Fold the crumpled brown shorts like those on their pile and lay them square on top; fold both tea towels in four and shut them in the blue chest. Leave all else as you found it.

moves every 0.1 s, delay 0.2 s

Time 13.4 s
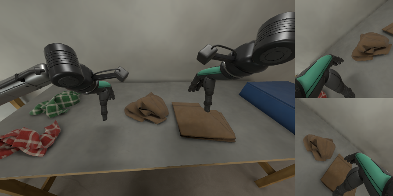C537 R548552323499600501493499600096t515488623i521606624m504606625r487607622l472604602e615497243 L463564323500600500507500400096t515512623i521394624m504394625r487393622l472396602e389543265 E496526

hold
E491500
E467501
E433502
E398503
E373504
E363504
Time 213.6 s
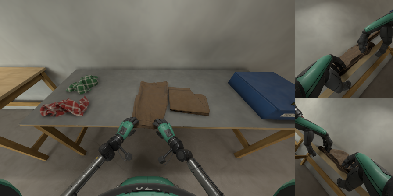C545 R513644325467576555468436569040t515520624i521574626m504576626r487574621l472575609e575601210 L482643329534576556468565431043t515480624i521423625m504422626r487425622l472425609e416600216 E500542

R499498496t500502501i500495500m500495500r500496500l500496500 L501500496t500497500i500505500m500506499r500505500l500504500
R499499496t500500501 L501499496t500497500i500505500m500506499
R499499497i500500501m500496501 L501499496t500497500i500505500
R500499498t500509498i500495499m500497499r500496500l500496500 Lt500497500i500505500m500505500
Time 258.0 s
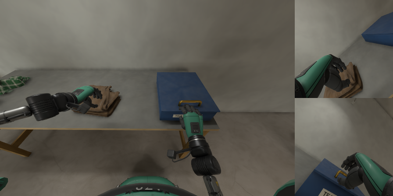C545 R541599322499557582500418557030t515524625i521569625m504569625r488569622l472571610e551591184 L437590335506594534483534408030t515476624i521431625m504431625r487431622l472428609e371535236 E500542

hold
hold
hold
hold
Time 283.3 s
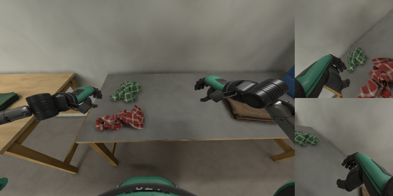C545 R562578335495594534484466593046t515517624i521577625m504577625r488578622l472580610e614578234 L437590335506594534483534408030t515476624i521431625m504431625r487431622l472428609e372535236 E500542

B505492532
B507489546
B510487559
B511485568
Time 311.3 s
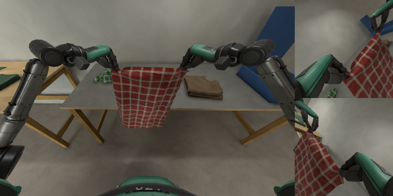C545 R541553353471587541450450571000t520544625i522554627m505543623r488547622l472549609e611570260 L464553353529586541451550429000t513455624i521451625m504451626r488453622l472451610e396576264 E500542

hold
hold
R501500507 L499500506
R502500515501501501500 L498500514
R503500524 L496500525501500500500
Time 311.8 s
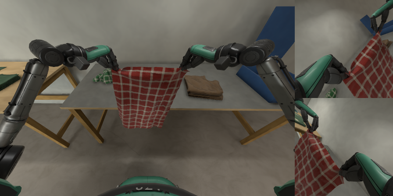C545 R541553354471587541450450571000t520544625i522554627m505543623r488547622l472549609e611570261 L464553353529586541451550429000t513455624i521451625m504451626r488453622l472451610e396576265 E500542

R504501531501500501500 L495501532502500499500
R505500535502500501500 L496501535
R504500535 L496500535502500499500
R503499534502500501500 L497499534
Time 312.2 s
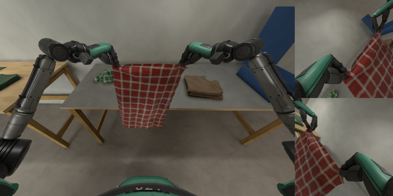C545 R542553365470586542451448570000t520544624i522554627m505542623r488547622l472549609e606570267 L463553365530586542451552430000t513455624i521451625m504451626r488453622l472451610e400575270 E500542

R502499535502500501500 L497499534502500499500
R502499535502501501500 L498500534502500499500
R502499535502501501500 L498500535
R502500535502501501500 L498500535502499500500
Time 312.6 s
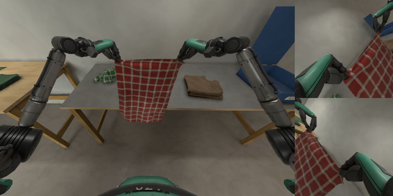C545 R543553379469585543451447569000t520545624i522554627m505542622r488547622l472549609e600568276 L462553379531584544452554431000t513455624i521451625m504451626r488453622l472451610e406572278 E500542

R502500535502500501500 L497500535503499499500
R502500535502500501500 L497500535
R502499534502501501500 L498500534502500499500
R502499528502501501500 L498499528
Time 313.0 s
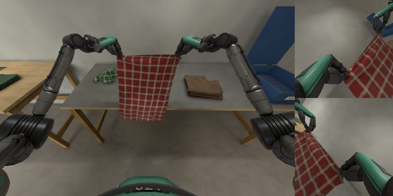C545 R543553393468583545452445568000t520545624i522554627m505542622r488547622l472549609e592565284 L462553393532583545452556432000t513455624i521451625m504451626r488453622l472451610e413568286 E500542

R502499520 L498499520502499500500
R502499510 L498499510
R502499503
L498499500
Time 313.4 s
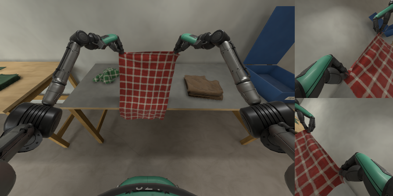C545 R543553402467582546453443567000t520545624i522554627m505542622r488547622l472549609e586561289 L462553402533582547453557433000t513455624i521451625m504451626r488453622l472451610e418564290 E500542

hold
L498500500500500500500
B501500500
B504500500
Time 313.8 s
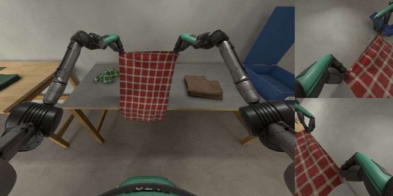C545 R543553402467582546453443567000t520545624i522554627m505542622r488547622l472549609e586561290 L462553402533582547453557433000t513455624i521451625m504451626r488453622l472451610e418564291 E500542

B510500500
B517500500
B523500500
B528500500
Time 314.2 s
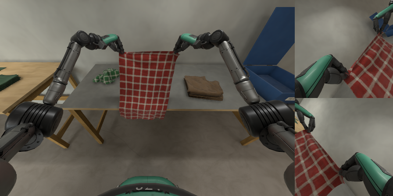C545 R543553403467582547453443567000t520545624i522554627m505542622r488547622l472549609e586561291 L462552403533582547453558433000t513455624i521451625m504451626r488453622l472451610e418564292 E500542

B532500500
B535500500
B537500500
B538500500
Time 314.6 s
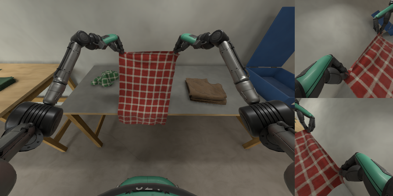C545 R543553402467582546453443567000t520545624i522554627m505542622r488547622l472549609e586561290 L462553402533582547453558433000t513455624i521451625m504451626r488453622l472451610e418564291 E500542

B538500500
B537500500
B535500500
R502498499501500501500 B532500500
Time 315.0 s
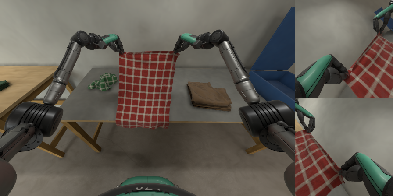C545 R543553402467582546453443567000t520545624i522554627m505542622r488547622l472549609e586561289 L462553402533582547453557433000t513455624i521451625m504451626r488453622l472451610e418564290 E500542

B527500500
B522500500
R502498497 B517500500
B511500500
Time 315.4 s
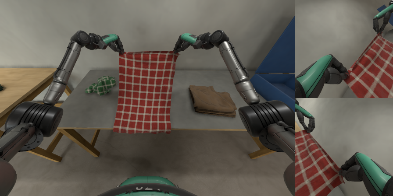C545 R543553403467582547453443567000t520545624i522554627m505542622r488547622l472549609e586561289 L462553402533582547453557433000t513455624i521451625m504451626r488453622l472451610e418563290 E500542

B505500500
hold
hold
hold
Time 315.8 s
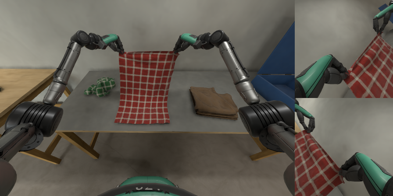C545 R543553402467582547453443567000t520545624i522554627m505542622r488547622l472549609e586562289 L462553402533582547453557433000t513455624i521451625m504451626r488453622l472451610e418563290 E500542

hold
hold
L498500500
hold
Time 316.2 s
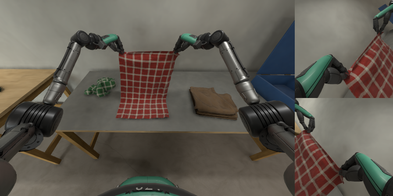C545 R543553403467582547453442567000t520545624i522554627m505542622r488547622l472549609e586562289 L462553402533582547453558433000t513455624i521451625m504451626r488453622l472451610e418564290 E500542

hold
R500499499 L500499499500500500500
L500500500
hold
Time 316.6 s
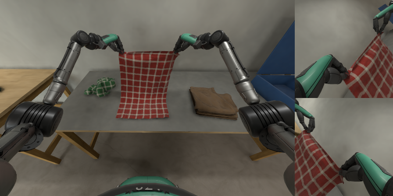C545 R543553403467582547453442567000t520545624i522554627m505542622r488547622l472549609e586562290 L463553402533582547453558433000t513455624i521451625m504451626r488453622l472451610e418564291 E500542

hold
hold
hold
hold
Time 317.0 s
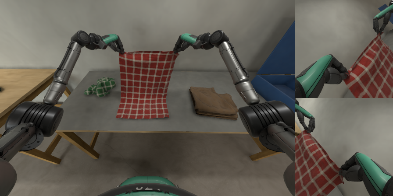C545 R543553403467582547453442567000t520545624i522554627m505542622r488547622l472549609e586562289 L463553402533582547453558433000t513455624i521452625m504451626r488453622l472451610e418564291 E500542

hold
hold
hold
hold
